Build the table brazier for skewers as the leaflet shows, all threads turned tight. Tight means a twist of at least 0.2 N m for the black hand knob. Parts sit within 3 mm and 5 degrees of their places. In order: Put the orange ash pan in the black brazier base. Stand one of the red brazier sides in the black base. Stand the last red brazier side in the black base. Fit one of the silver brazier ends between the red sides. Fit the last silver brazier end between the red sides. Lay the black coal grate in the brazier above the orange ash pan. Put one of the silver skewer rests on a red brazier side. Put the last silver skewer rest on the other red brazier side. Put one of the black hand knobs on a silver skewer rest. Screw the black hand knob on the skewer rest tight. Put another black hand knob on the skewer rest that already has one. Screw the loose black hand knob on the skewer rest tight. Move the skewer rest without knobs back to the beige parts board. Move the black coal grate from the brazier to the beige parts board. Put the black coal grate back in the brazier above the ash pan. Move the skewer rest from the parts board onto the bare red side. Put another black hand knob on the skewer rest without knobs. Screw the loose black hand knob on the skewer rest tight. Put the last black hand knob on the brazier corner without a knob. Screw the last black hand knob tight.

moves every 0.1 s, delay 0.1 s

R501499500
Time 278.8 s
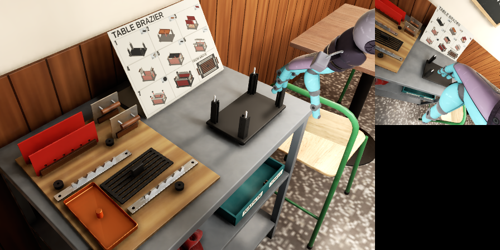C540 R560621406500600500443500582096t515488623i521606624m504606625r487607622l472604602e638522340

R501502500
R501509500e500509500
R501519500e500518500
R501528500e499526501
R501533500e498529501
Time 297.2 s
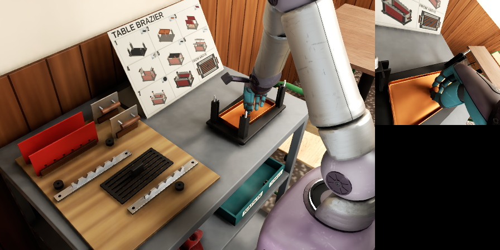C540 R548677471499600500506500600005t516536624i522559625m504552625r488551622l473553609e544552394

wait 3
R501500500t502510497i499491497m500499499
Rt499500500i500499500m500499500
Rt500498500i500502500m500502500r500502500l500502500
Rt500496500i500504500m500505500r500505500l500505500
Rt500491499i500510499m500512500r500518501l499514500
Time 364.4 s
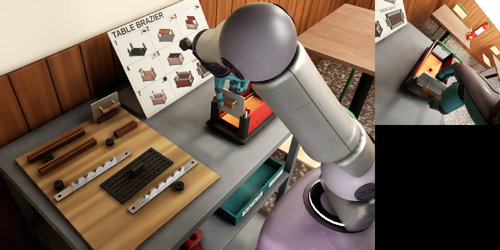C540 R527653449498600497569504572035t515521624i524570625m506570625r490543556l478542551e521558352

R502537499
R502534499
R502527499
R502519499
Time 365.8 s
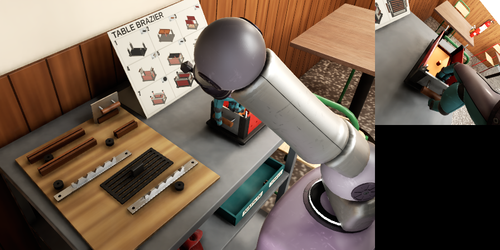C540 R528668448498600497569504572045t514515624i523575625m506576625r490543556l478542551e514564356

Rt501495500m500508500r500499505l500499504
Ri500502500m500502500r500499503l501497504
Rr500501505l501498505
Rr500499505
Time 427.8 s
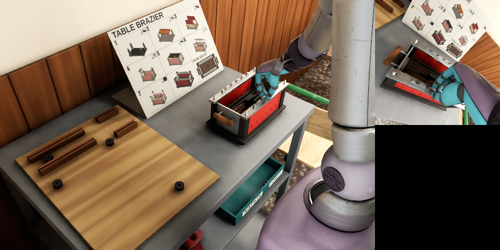C540 R558657461504600500435503576006t514536625i521556625m504558626r490540566l478539559e564542382

Ri502517500
Ri503513500m502510499
Rm502503500
Rt500499500
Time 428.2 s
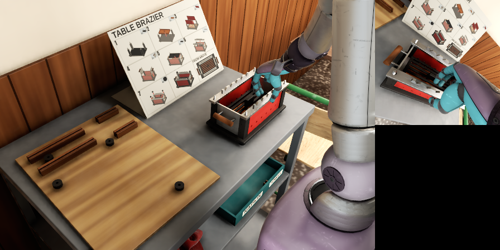C540 R558657461504600500435503576037t515521624i522572625m505573625r490540566l478539559e564542382

hold
R500499499
R500496499i501500500
R499488498
R497480495
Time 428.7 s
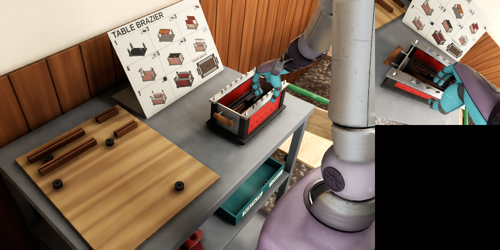C540 R558656461505600500435503576038t515520624i524573625m506573626r490540566l478539559e564542381

R485477484501501501500
R473480471
R460487459500501501500
R453493453500501501500
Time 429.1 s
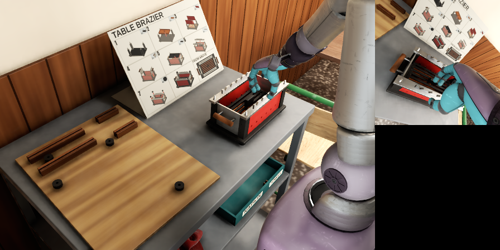C540 R553650456504600501436502577038t515520624i524573625m506573626r490540566l478539559e566539374

R450497450
R450498449500501501500
R452499451
R455499454500501502500
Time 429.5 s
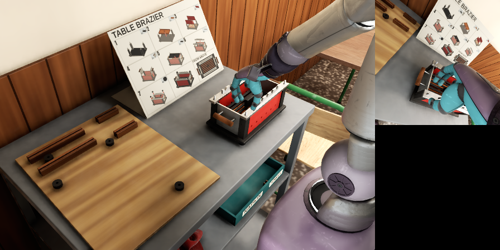C540 R536649439504600500437502577038t515520624i524573625m506573626r490540566l478539559e576537358

R457499458
R459499460
R461499461
R461500461500501501500
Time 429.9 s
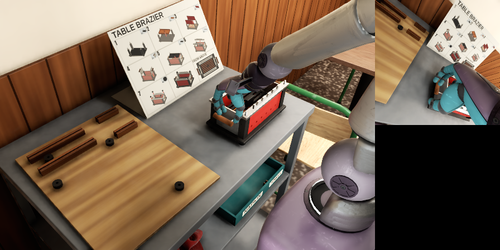C540 R524650426502600500437501578038t515520624i524573625m506573626r490540566l478539559e581537354

R460501460
R459503459500502502500
R458508458
R457513457
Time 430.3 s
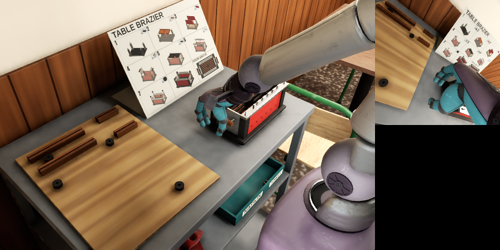C540 R512650413502600500438501578038t515520624i524573625m506573626r490540566l478539559e580537354

R457522457500501502500
R457530458
R462541464500501502500
R469548471
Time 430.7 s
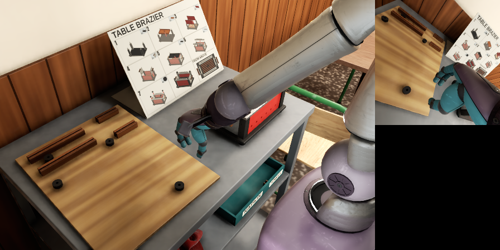C540 R499659400502600500438501579038t515520624i524573625m506573626r490540566l478539559e570538364

R479547481
R488540489
R494526495500500502500
hold
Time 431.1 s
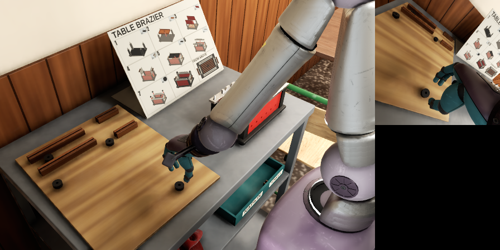C540 R494672395501600500439500579038t515520624i524573625m506573626r490540566l478539559e554542375

R501505499
hold
hold
hold
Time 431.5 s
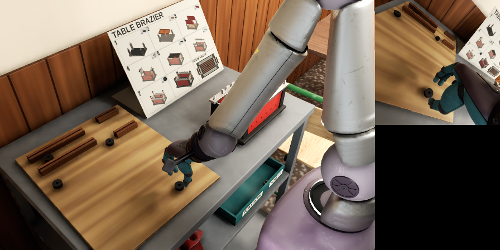C540 R493673395500600500439500579038t515520624i524573625m506573626r490540566l478539559e552543376

R502508500t500505500i500496500m500494499
R502516500
R502523500i500496500
R501523501t500504500i500496500m500496500
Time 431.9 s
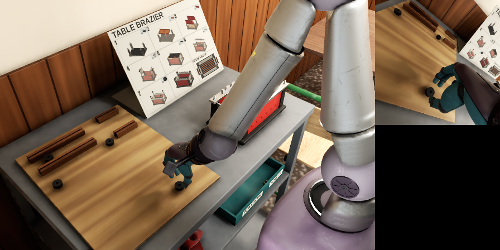C540 R494677395500600500439500579029t515525624i524569625m506568625r490540566l478539559e549545379

R501517500i500496500m500496500
Rt500503500i500496500m500496500
Rt500504500i500496500m500496500
Rt500504500i500496500m500496500
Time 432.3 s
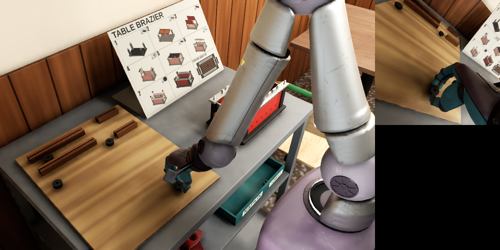C540 R494681395500600500439500579022t515528624i524565625m506563625r490540566l478539559e544548383

Rt500499500i500496500m500501500
Rt500505499i499499500m500499500
Rt501510497i499497499m500496498r500500497l501500498
Rt501512497
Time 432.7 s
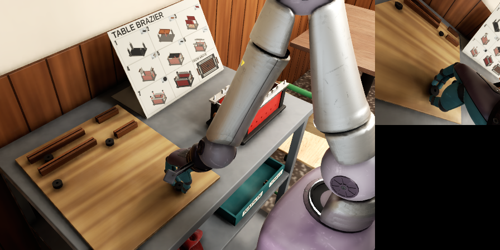C540 R494681395500600500439500579021t515528624i524564626m506563625r490540566l478539559e544548383

Rt501510497r500500497l501501497
Ri499495499m500495499r500500497
Ri499494498r500500497l501500498
Rt501510498m499494498r500500497l500500498
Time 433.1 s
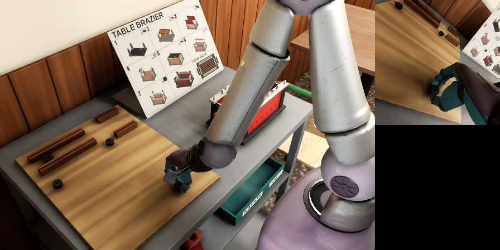C540 R494681395500600500439500579019t515529624i524564625m507563625r490540562l479540556e544548383

hold
Rr500501497l500500498
Rt501511497l500501498
Rr500501497l500501498
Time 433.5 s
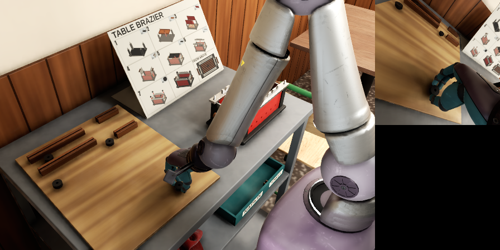C540 R494681395500600500439500579019t515529624i524563625m506562625r490540559l479540554e544548383

R502500501l500501498
hold
Rt500511497r500501499l500501499
hold
hold
